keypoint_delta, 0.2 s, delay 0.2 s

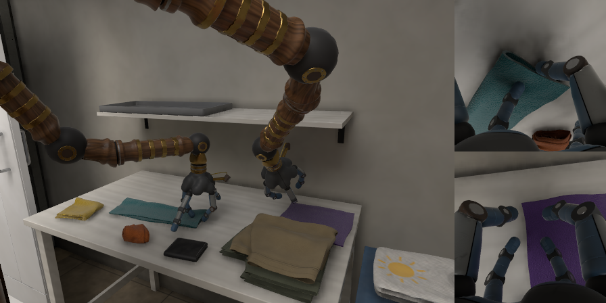R 223 451 1110, 39 74 54, 27 47 -84, 60, tips 0 -40 179, 40 0 179, 0 40 179, -40 0 179. L -126 525 1064, -6 100 3, 87 7 -49, 34, tips 0 26 179, 146 0 158, 0 -28 179, -146 0 157. Base. Camera 545, -1 25 97, 100 3 0

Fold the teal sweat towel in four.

R500500500499498504502502497t500500500i500500500m500499500r500500500 L499503500489500505502499498t500492500i500500500m500500500r500500500 B500500500
